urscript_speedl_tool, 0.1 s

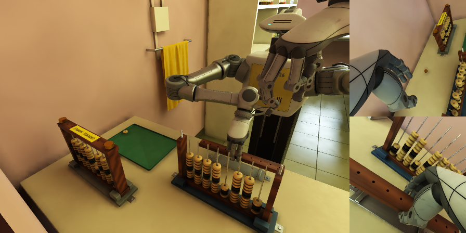R 226 508 556, 0 100 0, -55 0 -83, 34, tips 14 24 134, 26 74 135, 7 75 135, -11 44 68. L 194 143 306, 0 100 0, 97 0 26, 40, tips 14 -23 134, 26 -79 135, 6 -79 135, -10 -44 71. Base. Camera 577, -3 49 87, 100 6 0

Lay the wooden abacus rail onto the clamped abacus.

speedl(in_tool([0.000, 0.125, -0.201, 0.00, 0.00, 0.00]), a=5) # right
rq_move(206) # right
set_thumb([0.000, 0.000, 0.000]) # right
set_index([0.000, 0.000, 0.000]) # right
set_middle([0.000, 0.000, 0.000]) # right
set_ring([0.000, 0.000, 0.000]) # right
speedl(in_tool([0.000, 0.000, 0.000, 0.00, 0.00, 0.00]), a=5) # left
rq_move(156) # left
set_thumb([0.000, 0.000, 0.000]) # left
set_index([0.000, 0.000, 0.000]) # left
set_middle([0.000, 0.000, 0.000]) # left
set_ring([0.000, 0.000, 0.000]) # left
set_base([0.000, 0.000, 0.00])
